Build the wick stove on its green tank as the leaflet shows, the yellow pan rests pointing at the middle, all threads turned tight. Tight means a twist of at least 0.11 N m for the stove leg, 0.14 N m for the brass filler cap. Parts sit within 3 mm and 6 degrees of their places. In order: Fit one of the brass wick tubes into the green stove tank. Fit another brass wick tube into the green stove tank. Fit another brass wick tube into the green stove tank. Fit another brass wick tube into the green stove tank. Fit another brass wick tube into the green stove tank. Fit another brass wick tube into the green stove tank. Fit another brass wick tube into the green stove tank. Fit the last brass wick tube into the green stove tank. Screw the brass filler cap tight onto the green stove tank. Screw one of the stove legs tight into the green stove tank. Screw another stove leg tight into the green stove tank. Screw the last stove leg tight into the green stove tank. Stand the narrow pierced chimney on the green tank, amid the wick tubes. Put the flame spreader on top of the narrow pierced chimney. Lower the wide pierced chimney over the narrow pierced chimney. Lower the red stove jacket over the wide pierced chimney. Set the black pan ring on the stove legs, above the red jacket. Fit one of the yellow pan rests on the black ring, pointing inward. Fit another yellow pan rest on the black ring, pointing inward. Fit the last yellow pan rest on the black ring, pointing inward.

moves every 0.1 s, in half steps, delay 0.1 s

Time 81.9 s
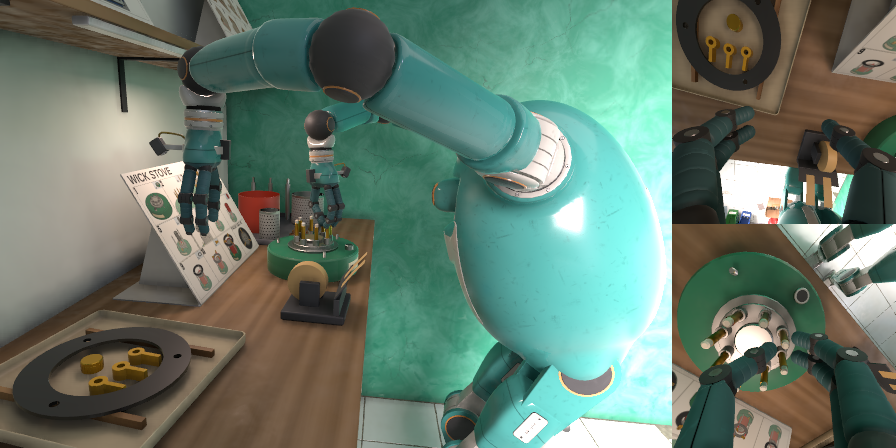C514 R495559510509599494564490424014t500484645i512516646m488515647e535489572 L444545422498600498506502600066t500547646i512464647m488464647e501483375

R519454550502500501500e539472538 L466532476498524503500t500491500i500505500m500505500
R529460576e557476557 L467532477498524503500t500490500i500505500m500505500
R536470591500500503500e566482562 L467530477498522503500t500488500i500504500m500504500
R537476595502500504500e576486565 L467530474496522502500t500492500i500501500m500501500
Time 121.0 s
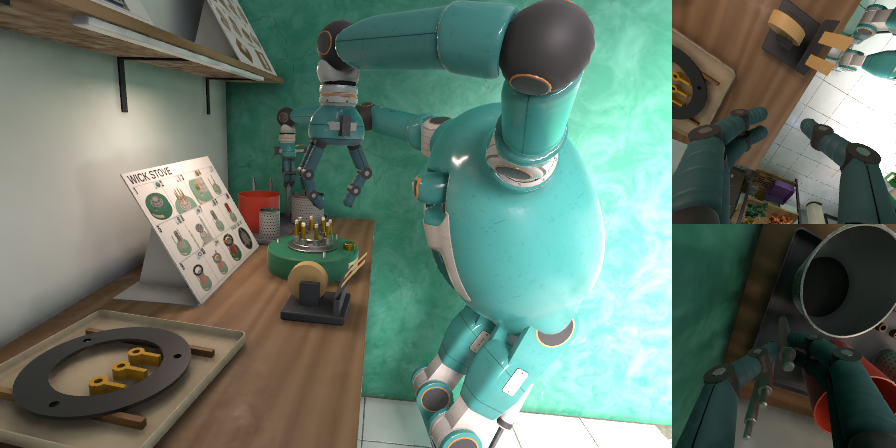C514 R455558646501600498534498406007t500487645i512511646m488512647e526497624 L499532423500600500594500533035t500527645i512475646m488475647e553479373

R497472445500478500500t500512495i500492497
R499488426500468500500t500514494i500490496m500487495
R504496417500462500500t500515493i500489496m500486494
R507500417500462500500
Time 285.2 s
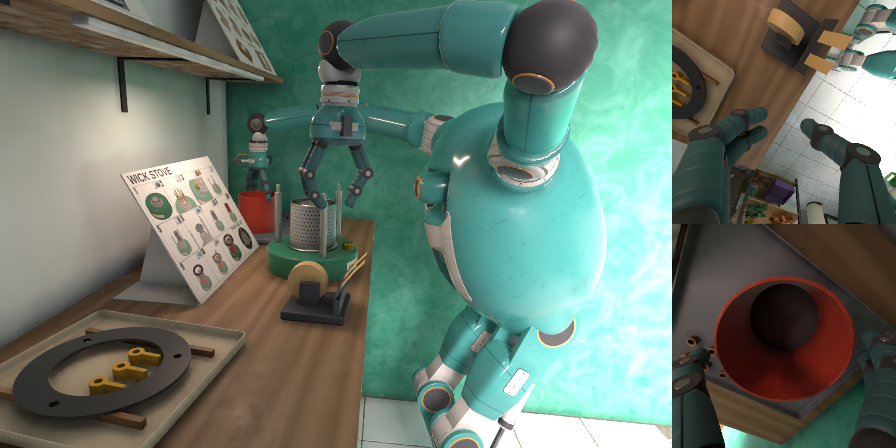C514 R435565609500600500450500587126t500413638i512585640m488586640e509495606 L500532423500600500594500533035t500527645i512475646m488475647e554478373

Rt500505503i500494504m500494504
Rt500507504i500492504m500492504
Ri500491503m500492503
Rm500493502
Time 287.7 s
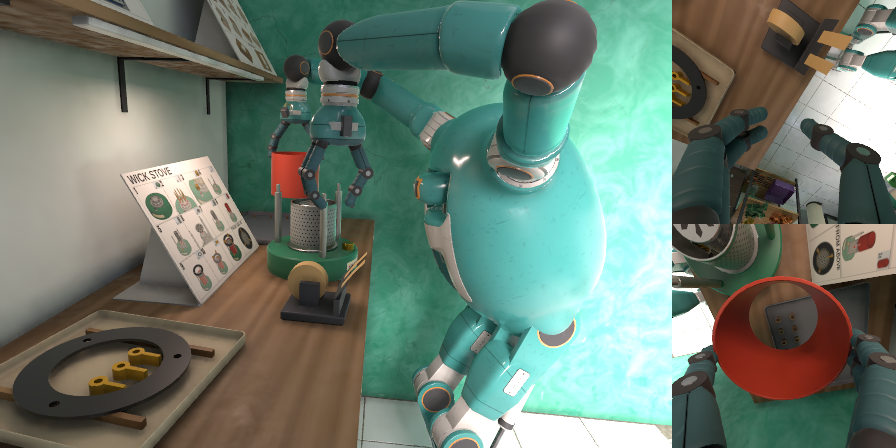C514 R471524561499600500403499524126t500422644i512573646m488573646e527471613 L500532423500600500594500533035t500527645i512475646m488475647e554479373

R536448409500464500500
R533452406498464499500
R531456405498464499500
R532462403500464500500e478468437
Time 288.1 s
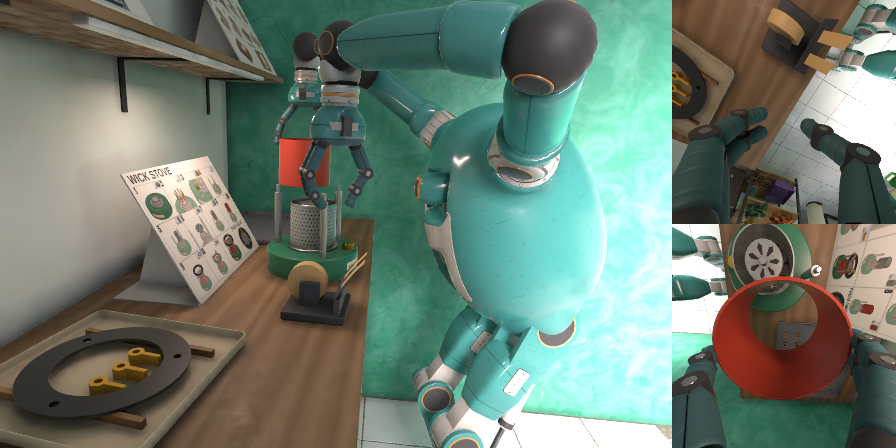C514 R480512537499600500400499493126t500422644i512573646m488573646e521463600 L500532423500600500594500533035t500527645i512475646m488475647e554479373

R532472401500464500500e479470433
R528492412500468500500e478482440
R519518434500474500500
R511534460498484499500
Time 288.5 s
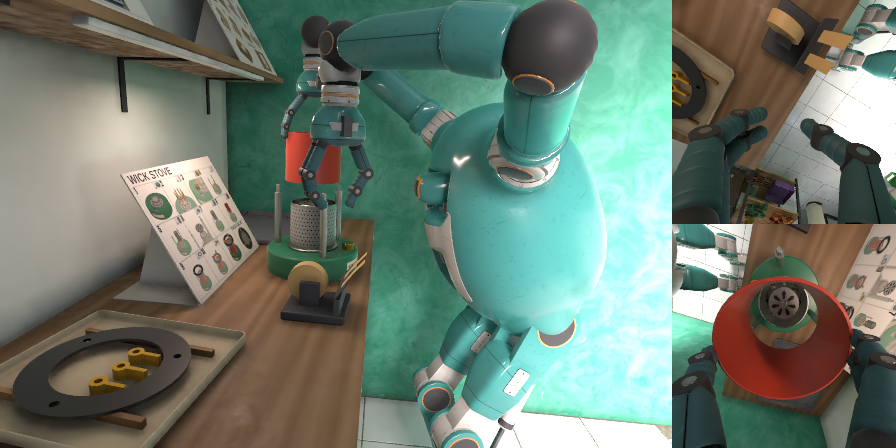C514 R486510518499600500405499469126t500422644i512573646m488573646e516459587 L500532423500600500594500533035t500527645i512475646m488475647e554479373

R504538485498494499500
R501524496
R500510500
hold
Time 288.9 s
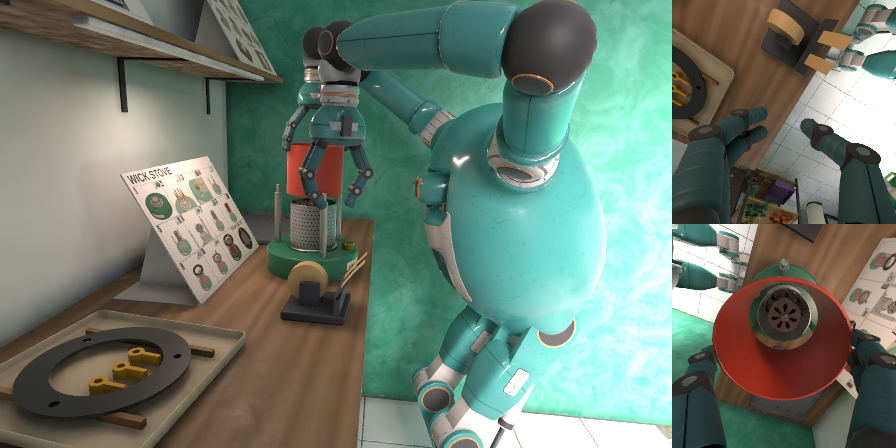C514 R487516516500600500406500466126t500422644i512573646m488573646e514461587 L500532423500600500594500533035t500527645i512475646m488475647e554479373

hold
R500524500
R497550500503500500500
R497570500e485518496
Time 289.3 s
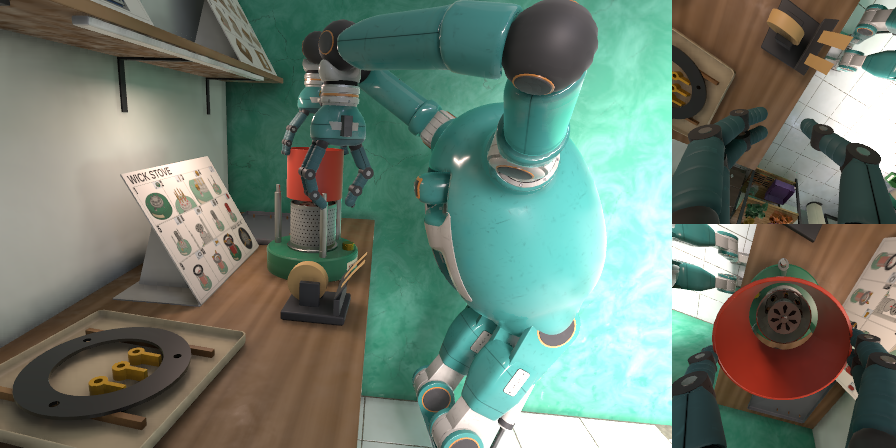C514 R486522516500600501406500466126t500422644i512573646m488573646e513463587 L500532423500600500594500533035t500527645i512475646m488475647e554479373

R498580499e486520499
R500584500
R500582500
R500568500
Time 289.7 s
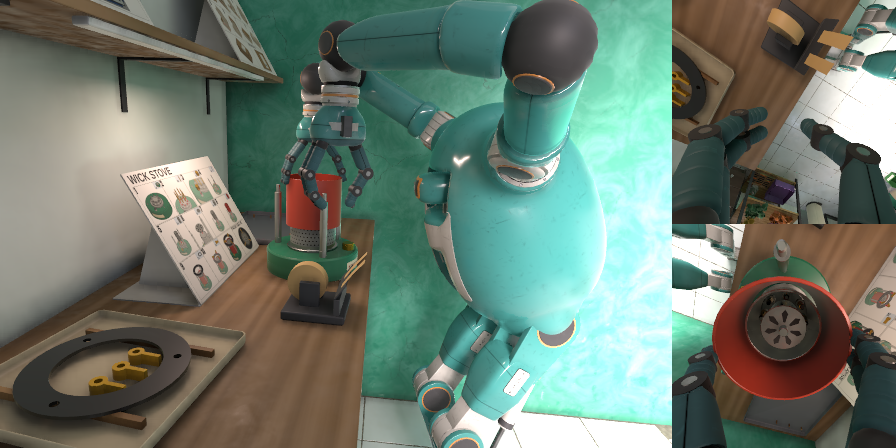C514 R486538516500600501406500466126t500422644i512573646m488573646e510467587 L500532423500600500594500533035t500527645i512475646m488475647e554478373

R500550500
R501526498
hold
hold
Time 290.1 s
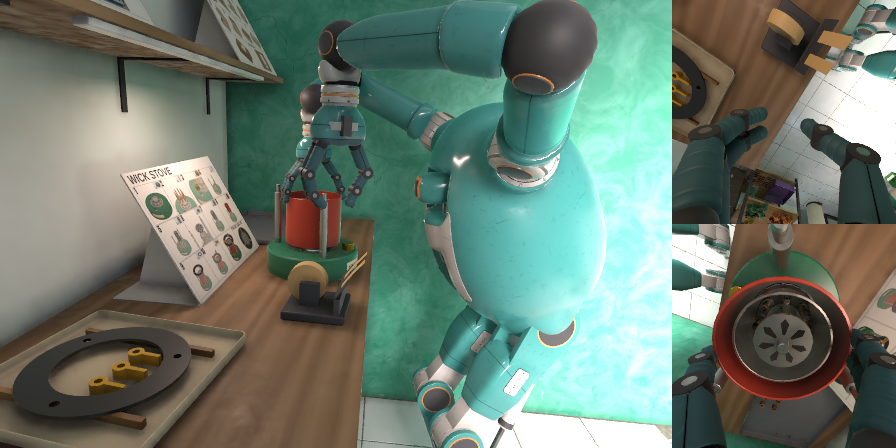C514 R486547516500600501406500466126t500422644i512573646m488573646e507472586 L500532423500600500594500533035t500527645i512475646m488475647e554478373

hold
R500502500
R500506500502500501500
R502510501
R502512501
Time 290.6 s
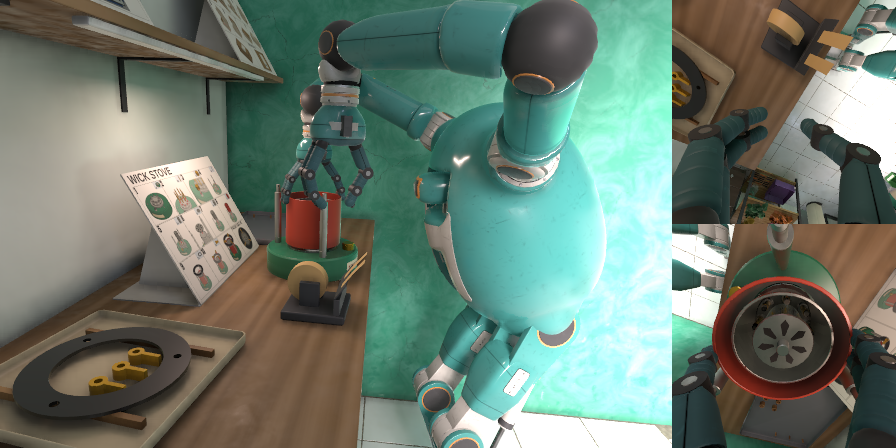C514 R486548516499600502406500466126t500422644i512573646m488573646e507473586 L500532423500600500594500533035t500527645i512475646m488475647e554478373

R500510500
R500508500
hold
hold
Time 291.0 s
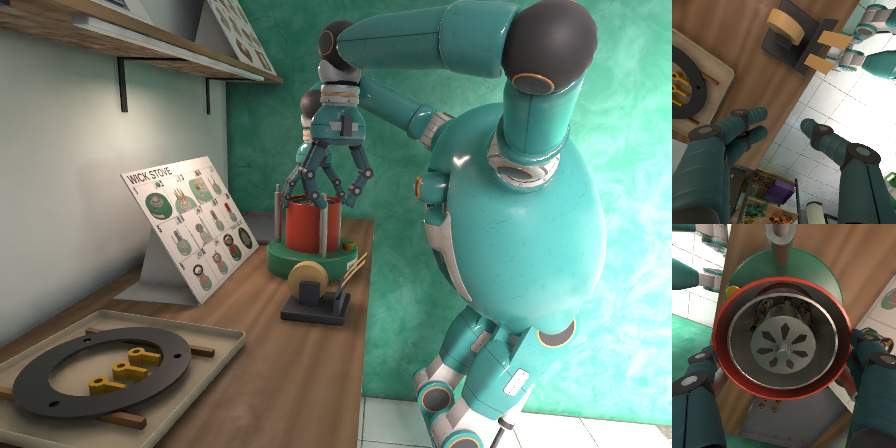C514 R486550516499600502406500466126t500422644i512573646m488573646e506474586 L500532423500600500594500533035t500527645i512475646m488475647e554478373

Rt500521507i500484504m500484504
Rt500507503i500495502m500495502
Rt500499500i500501500m500501500
Rt500498499i500502500m500502500
R501500498t500497499i500503500m500503500
Rt500497498i500503499m500503499
R500500500t500492494i500510494m500510494
Rt500495496i500508495m500508495
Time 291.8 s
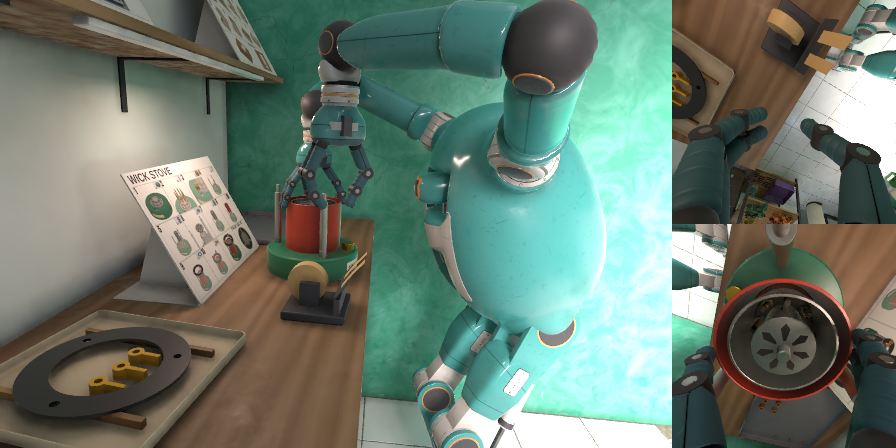C514 R486550516499600502406500466126t500416641i512579644m488580644e506474586 L500532423500600500594500533035t500527645i512475646m488475647e554478373

Rt500497498m500506496
hold
Rt500501500
hold
Rt500501500
hold
R500498500
R500488500e506488499
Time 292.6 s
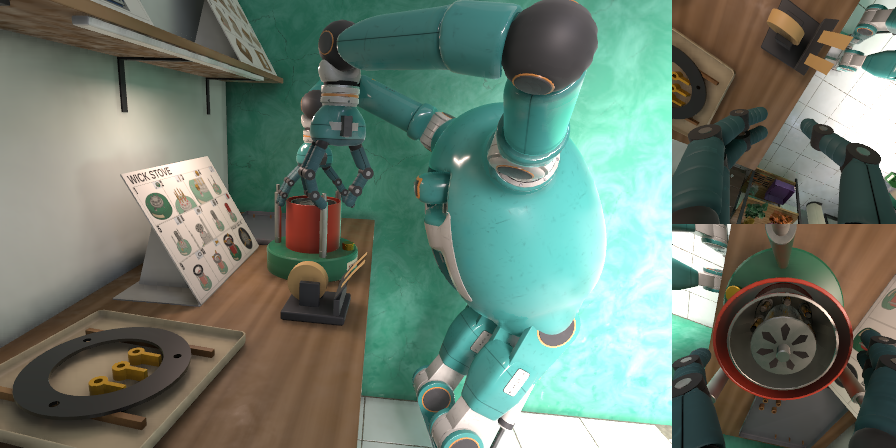C514 R486550516499600502406500466126t500414638i512585640m488585640e506474586 L500532423500600500594500533035t500527645i512475646m488475647e554478373

R500474500
R500460503
R503452510500502500500
R505446532500508500500
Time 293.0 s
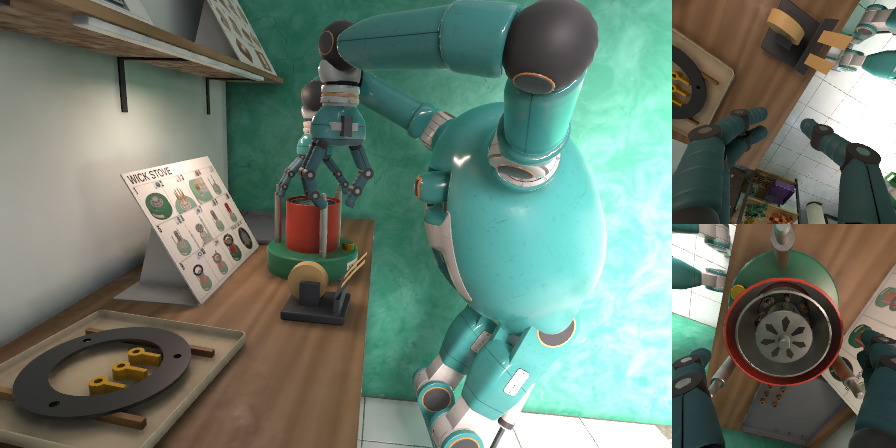C514 R487542517499600502406500467126t500414639i512585640m488585640e509470587 L500532423500600500594500533035t500527645i512475646m488475647e554478373

R506446558498514499500
R510458579498518499500
R510472591500518500500e553496575
R509480593500518500500m500499500e556502571
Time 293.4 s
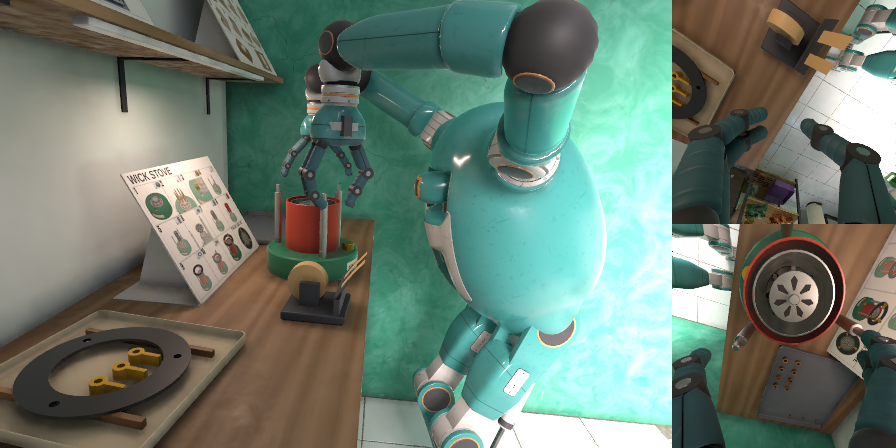C514 R488533531499600501403499477126t500414639i512585640m488586640e515468598 L500532423500600500594500533035t500527645i512475646m488475647e554478373

R506480593498518499500e556510569
R505480595500518497500
R503478594501518498500
R504486586501518498500
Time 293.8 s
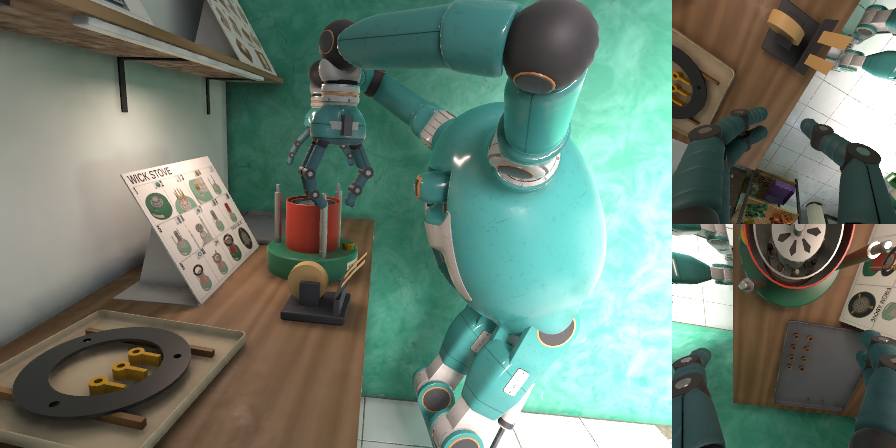C514 R489529552500600500400500490126t500414639i512585640m488584640e528470614 L500532423500600500594500533035t500527645i512475646m488475647e554478373

R504492576500514500500
R503510555500510500500
R503524532
R502520514
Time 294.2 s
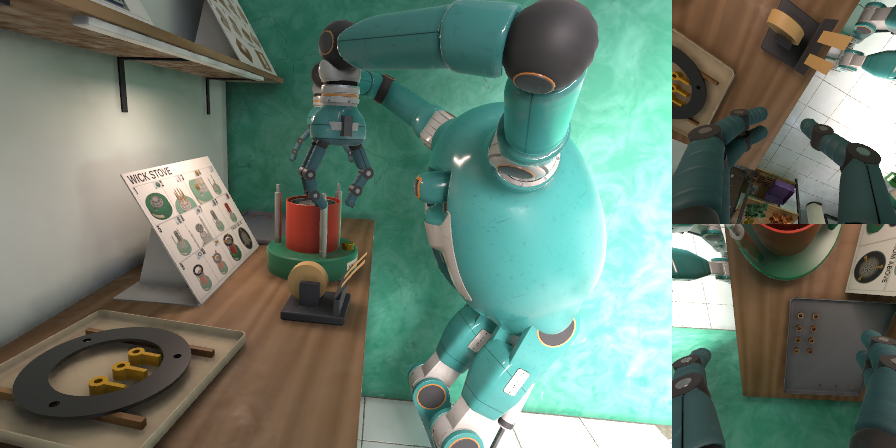C514 R489530567500600499400500500126t500414639i512585640m488584640e539475624 L500532423500600500594500533035t500527645i512475646m488475647e554478373

hold
hold
hold
B500501496
B500505485
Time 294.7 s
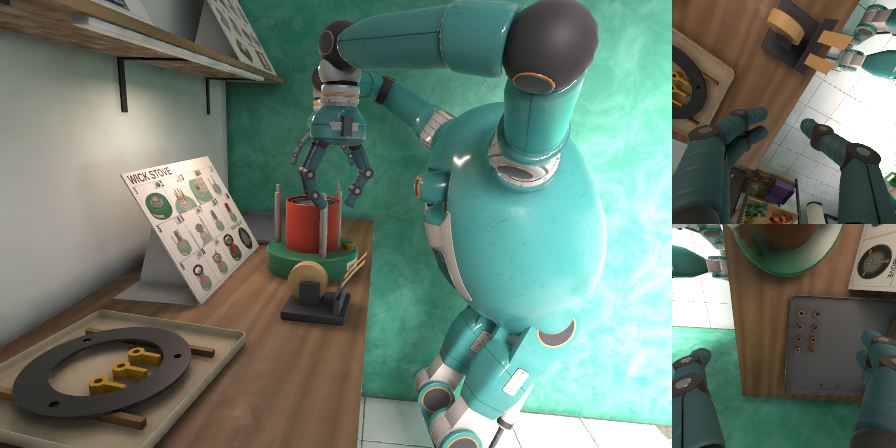C514 R490531568500600500400500500126t500414639i512585640m488584640e540476624 L500532423500600500594500533035t500527645i512475646m488475647e553478373

B499511470
B499517455
B499522443
B499525435
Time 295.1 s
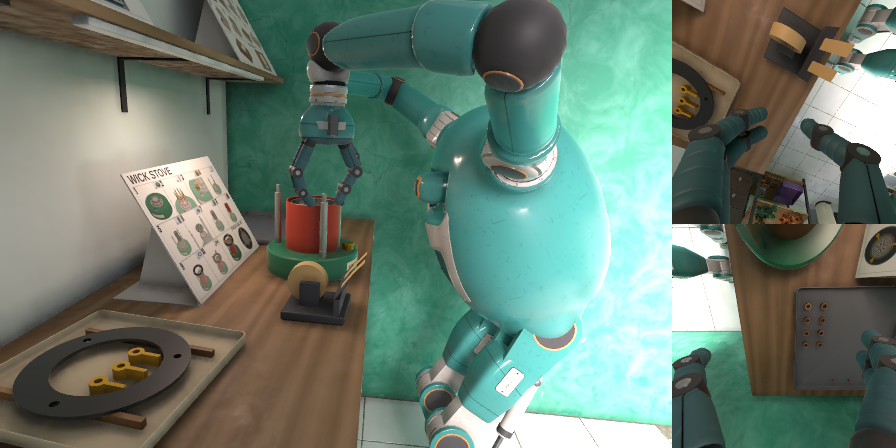C514 R496531572500600500400500508126t500414639i512585640m488584640e550476624 L494532428500600500597500525035t500527645i512475646m488475647e544478372

R498500499 B500526431
B500525432
B500523437
B499520446
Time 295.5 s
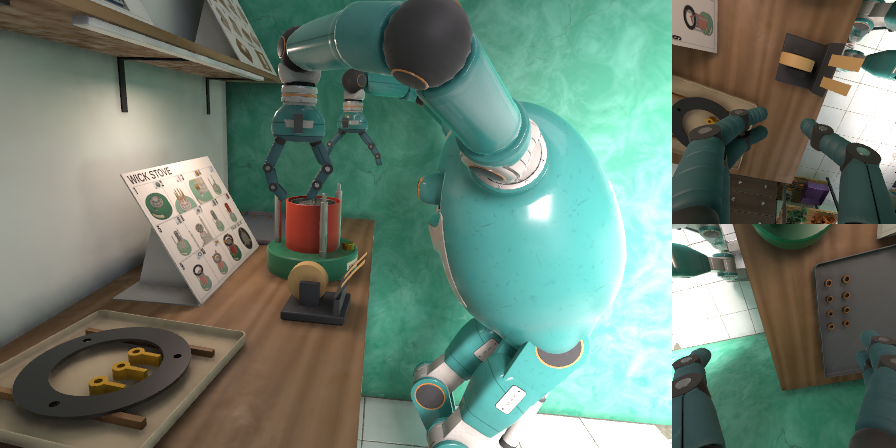C514 R515531580500600500405500531126t500414639i512585640m488584640e583476618 L480532440500600500600500502035t500527645i512475646m488475647e513478376

B499515458
B500510472
B500504488
hold
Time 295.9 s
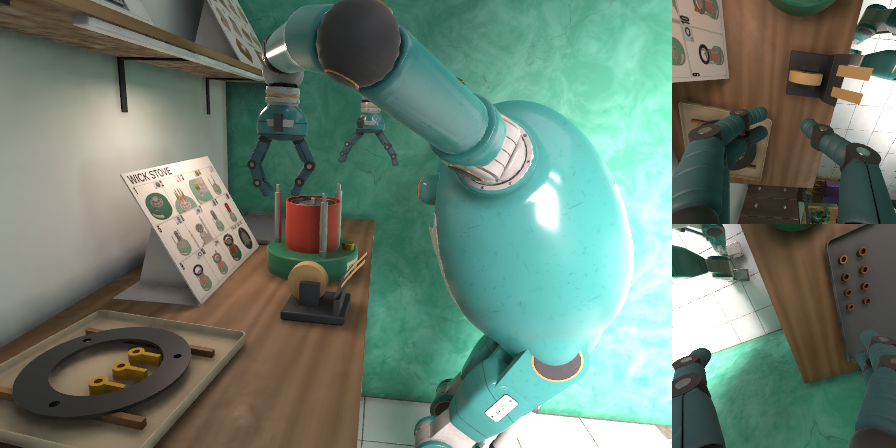C514 R524530582500600500409500541126t500414639i512585640m488584640e593476614 L474532447500600500600500491035t500527645i512475646m488475647e503478379

hold
hold
hold
hold
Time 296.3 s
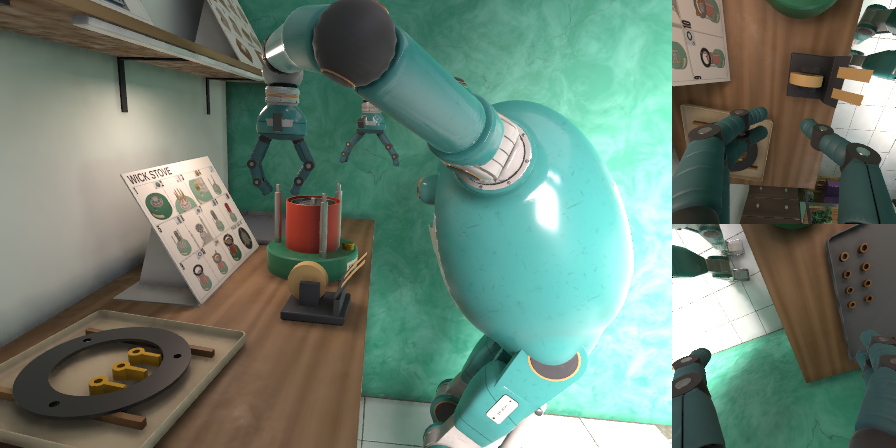C514 R525531583500600500409500542126t500414639i512585640m488584640e594476614 L474532448500600500600500491035t500527645i512475646m488475647e502478379

hold
hold
L492504491t500508500i500492500m500492500
L480512480500498500500t500516500i500484500m500484500
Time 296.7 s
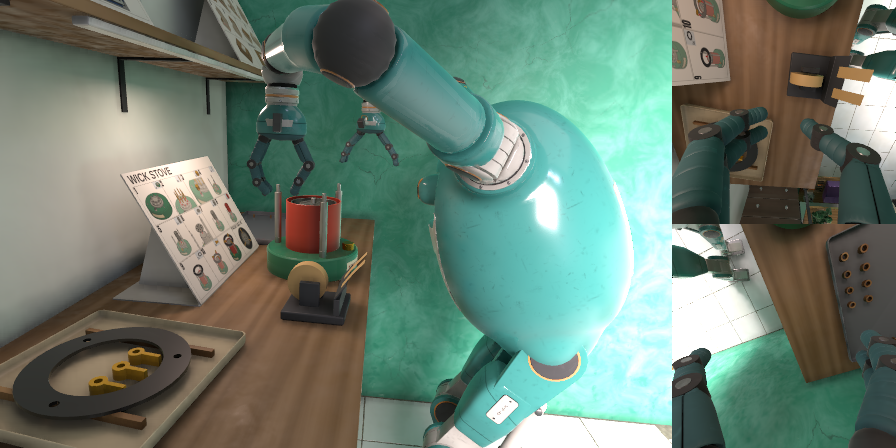C514 R525531583500600500409500542126t500414639i512585640m488584640e594476614 L474532447500600500600500491035t500527645i512474646m488474647e502478379

L472520471500484500500t500523500i500477500m500477500
L466524466500470500500t500525500i500473500m500473500
L465526463500466500500t500522500i500478500m500478500
L465528463500464500500
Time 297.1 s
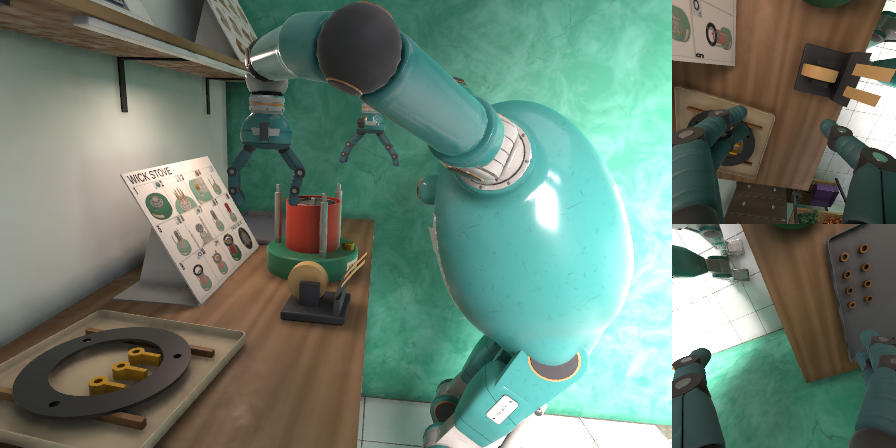C514 R525531583500600500409500542126t500414639i512585640m488584640e594476614 L467537439500600500600500509093t500555646i512445647m488445647e504481375

L465528463500462500500m500494499
L464528462500462500500
L464530462502462501500
L465530463502464501500
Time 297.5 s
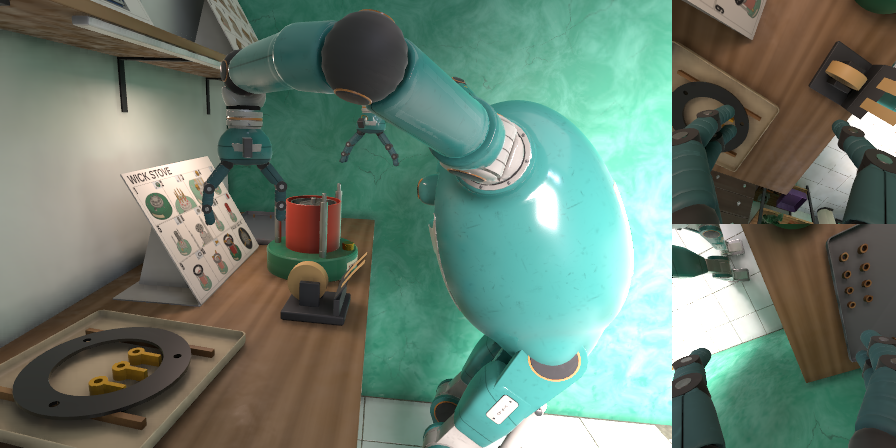C514 R525531583500600500409500542126t500414639i512585640m488584640e594476614 L459544431500600500593500538105t500562646i512440647m488439647e506483373

L465528463499464502500
L465528463499464502500
L465530463500462500500
L465530463500462500500
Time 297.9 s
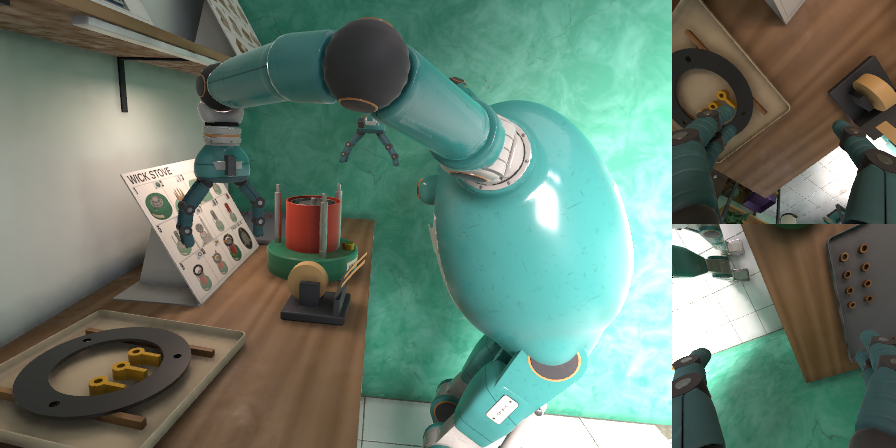C514 R525531583500600500409500542126t500414639i512585640m488584640e594476614 L451550423500600500578500562106t500562646i512440647m488439646e506485372

L467528461500464500500
L467528461502464501500e496504502
L464528462502462501500e492500507
L463528463499462502500
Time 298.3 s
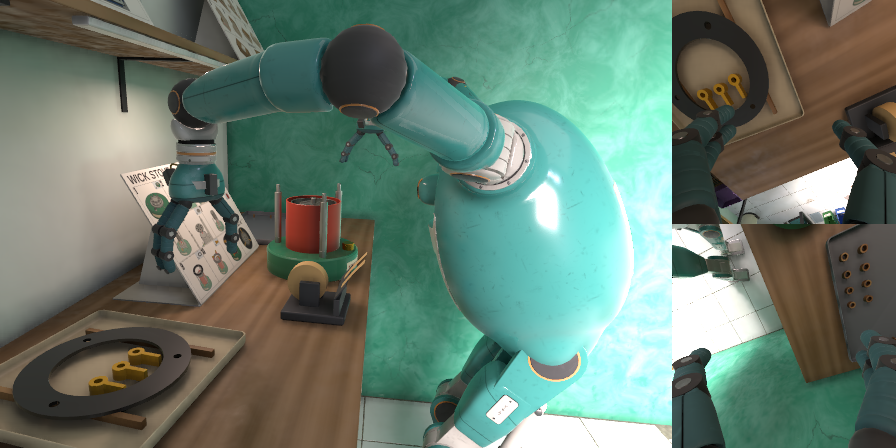C514 R525530583500600500409500542126t500414639i512585640m488584640e594475614 L444556414500600500558499582106t500562646i512440647m488439646e505486373

L464528465499464502500
L464528465500464500500
L463528463500464500500
L463528463500464500500
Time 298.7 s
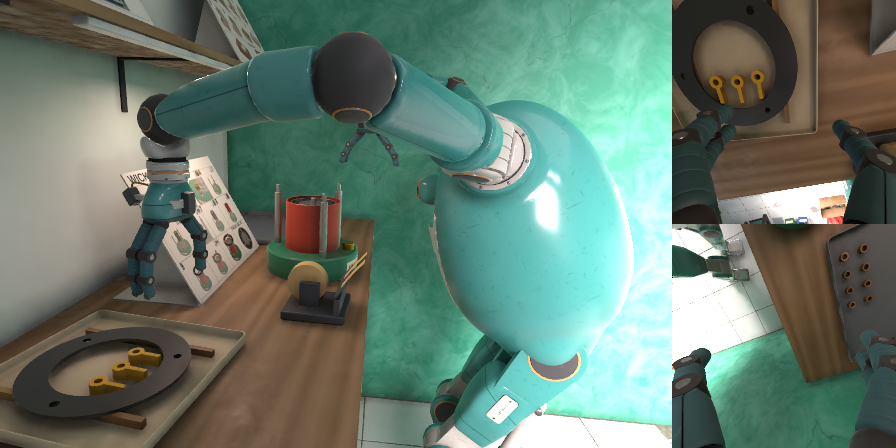C514 R525531583500600500409500542126t500414639i512585640m488584640e594475614 L436563406500600500533500595106t500562646i512440647m488439646e501489375

L463526463500462500500
L463526466500462500500
L463528466499464502500
L462530468499464502500
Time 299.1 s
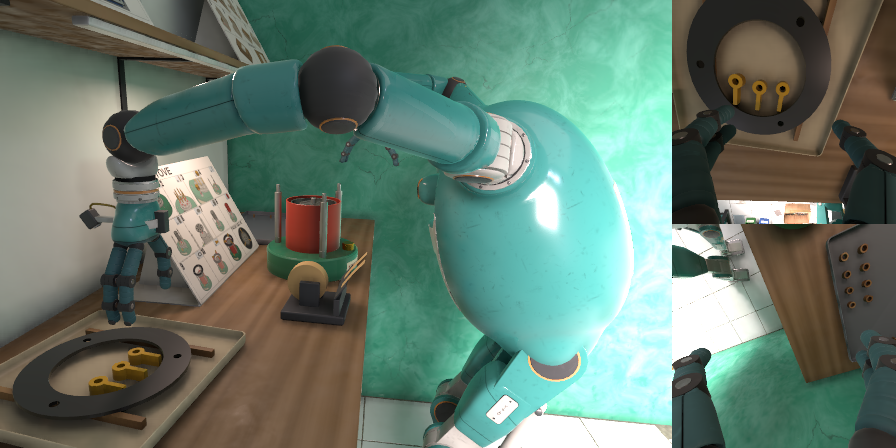C514 R525531583500600500409500542126t500414639i512585640m488584640e594475614 L428568399501600500508500600106t500562646i512440647m488439646e498491378

L463534469502464501500
L465536470502466501500
L473538476499474502500
L482538484499486502500
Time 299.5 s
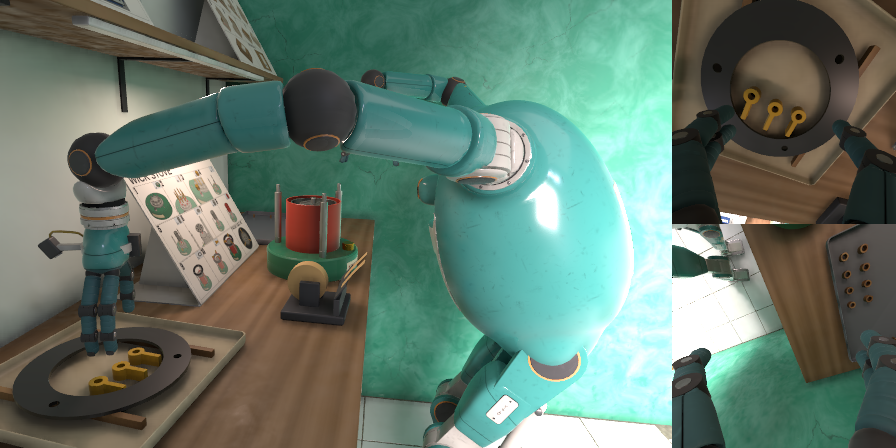C514 R525531583500600500409500542126t500414639i512585640m488584640e594475614 L421576392500600500481500598106t500562646i512440647m488439646e493497383

L490524490500494500500
hold
L500500500
hold
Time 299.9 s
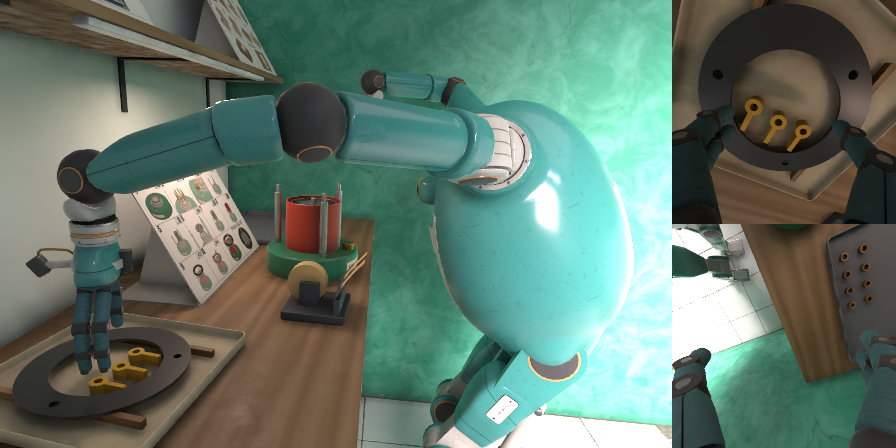C514 R525531583500600500409500542126t500414639i512585640m488584640e594475614 L419580390500600500477500597106t500562646i512440647m488439646e490500385

L500504500
L499520502499504502500
L498540503499510502500
L498548503
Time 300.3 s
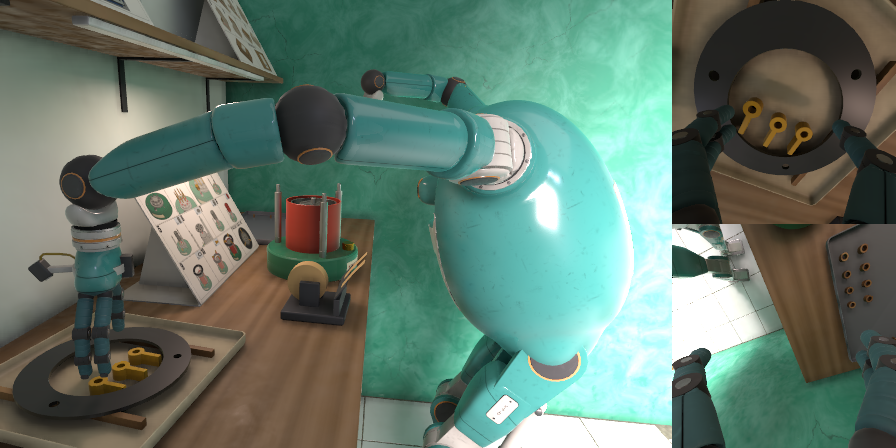C514 R525531583500600500409500542126t500414639i512585640m488584640e594475614 L419584390500600500480500598106t500562646i512440647m488439646e490502386

L499544502500504500500t500503500i500496500m500496500
L500526500t500507500i500492500m500493500
Lm500493500
hold
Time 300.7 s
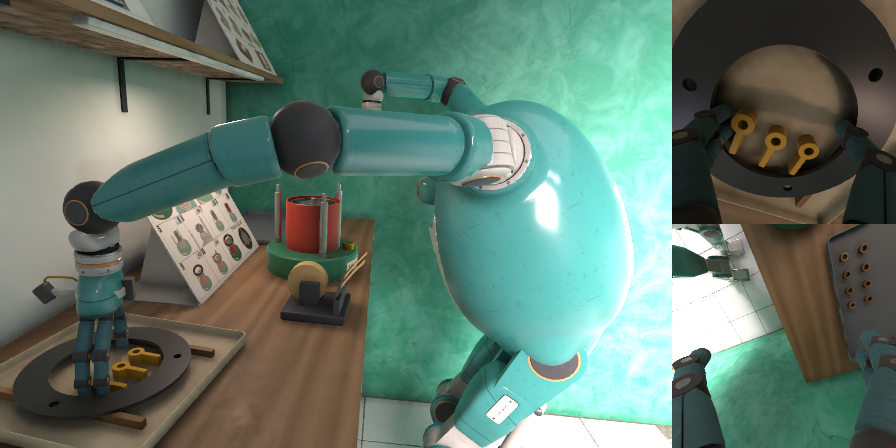C514 R525531583500600500409500542126t500414639i512585640m488584640e594475614 L418590390499600500482500598115t500566646i512434647m488434647e488506387

Lt500504499
Li500497499
Lt500505499m500496500
Lt500505498i500496498m500496499
Lt500506498
L500498500i500495498m500495498
L499494502t500507498
L499486502t500508498i500494498m500494498
L502474501e501480498
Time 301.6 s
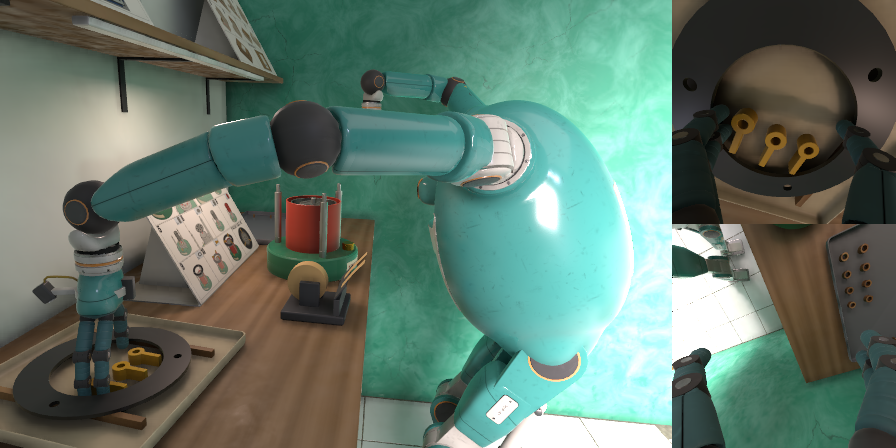C514 R525531583500600500409500542126t500414639i512585640m488584640e594476614 L419590390500600500482500598115t500566646i512434647m488434647e489506387

L504456505500504500500t500509497i500493498m500493498
L504448508500506500500
L504466505t500510496i500492498m500493497
Li500492498m500492497
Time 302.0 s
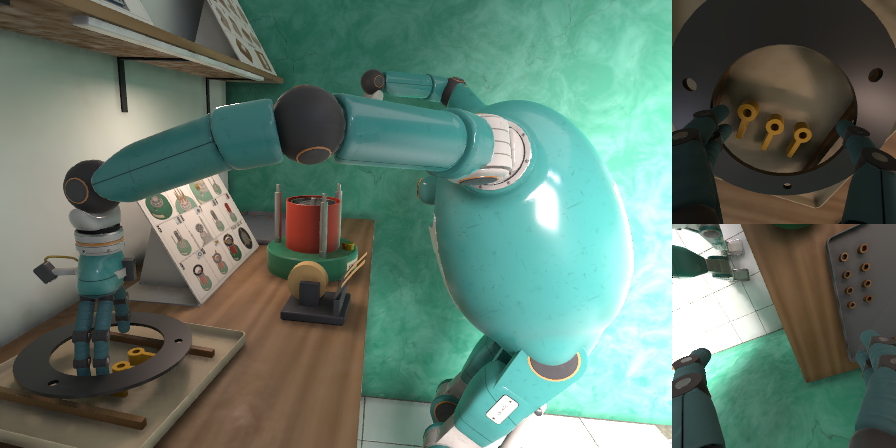C514 R525530583500600500409500542126t500414639i512585640m488584640e594475614 L419581392500600500484500599115t500566646i512434647m488434647e490500385

L500498500t500511496
Lt500512496i500491497
L502490504500502500500m500491497
L513462525500514500500t500513496
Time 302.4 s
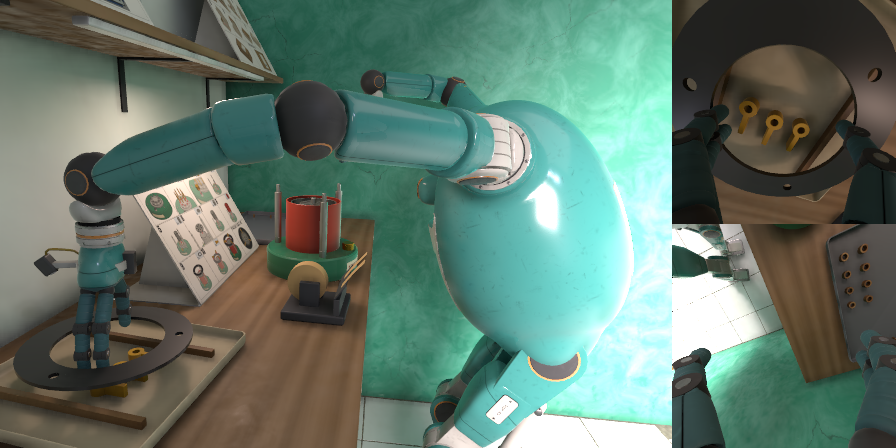C514 R525531583500600500409500542126t500414639i512585640m488584640e594475614 L419581392500600500485500599115t500566646i512434647m488434647e490499385

L526434548500526500500i500490497
L536426568499530502500i500490496m500490496
L543434579500530500500t500513495
L546444584500532500500i500489496
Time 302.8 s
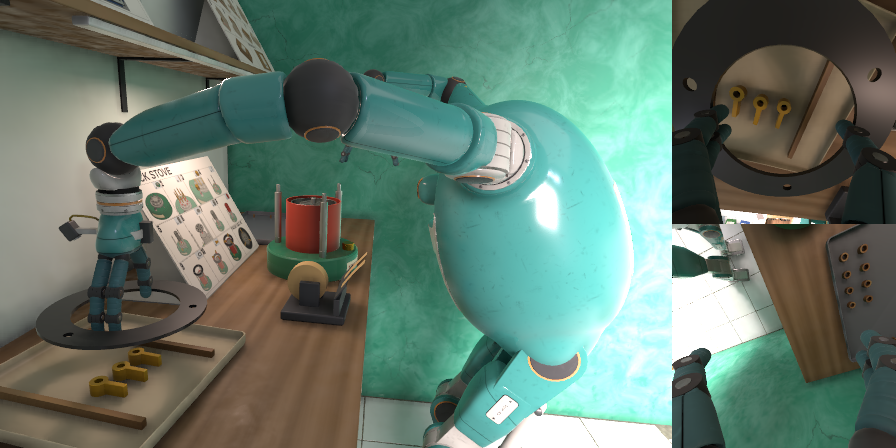C514 R525530583500600500409500542126t500414639i512585640m488584640e594475614 L425568404499600499504501600116t500566646i512434647m488434647e495491381

L546450587500532500500m500489496
L548452591500532497500t500514495i500489496e503474510
L550454589500532497500i500489496e499472514
L550458589500530500500
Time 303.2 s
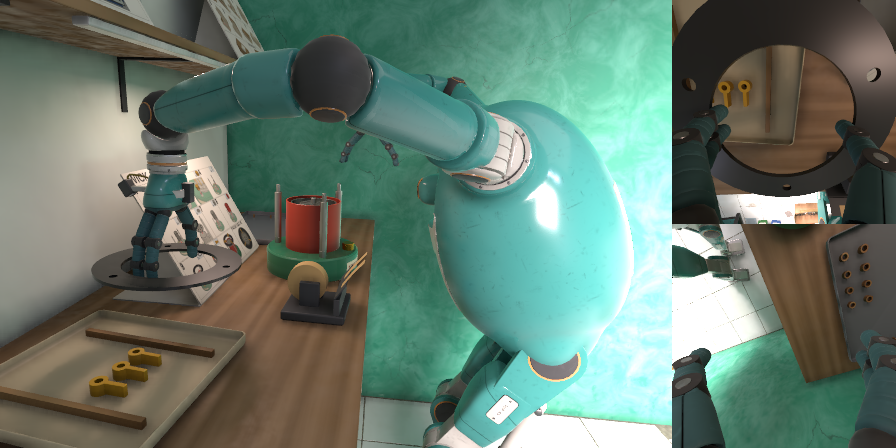C514 R525531583500600500409500542126t500414639i512585640m488584640e594475614 L435557423499600499528501596116t500566646i512433647m488433647e496486382

L551460591500530500500m500489497
L551462591501532498500i500488495m500489496
L551460591501532498500m500488496
L553462592498532499500
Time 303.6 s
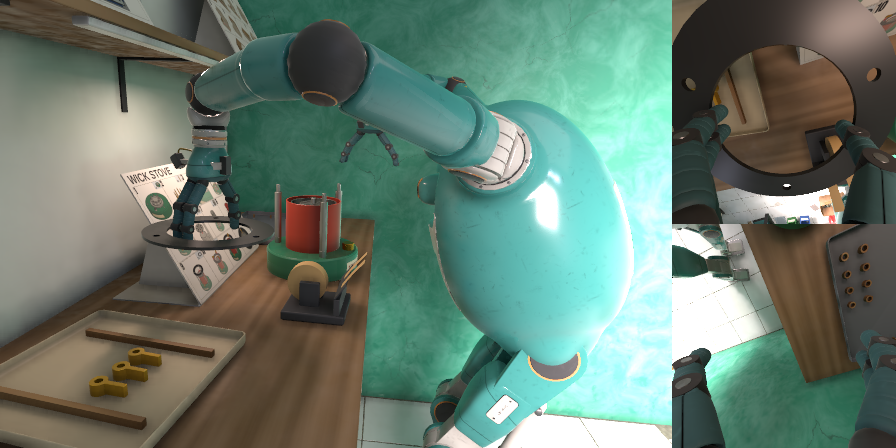C514 R525531583500600500409500542126t500414639i512585640m488584640e594475614 L446548443499600500550501586116t500566646i512433647m488433647e494482387

L553464592498532499500e482476546
L553466592501532498500e483476548
L553468592501532498500t500516494e483476555
L554470593500530500500i500488495
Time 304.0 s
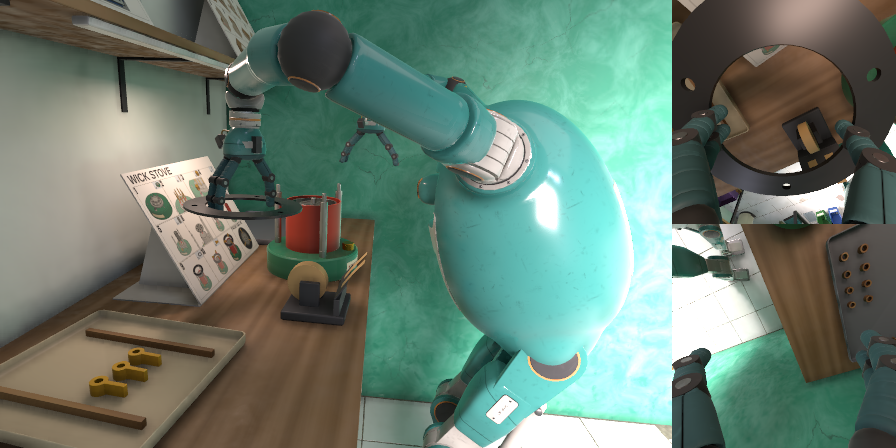C514 R525531583500600500409500542126t500414639i512585640m488584640e594475614 L456542461499600499568501574116t500565646i512433647m488432647e490478395

L554468593500530500500
L553472592501532498500i500487495
L553474595501532498500i500487496m500488495
L553478595500532500500e492480585
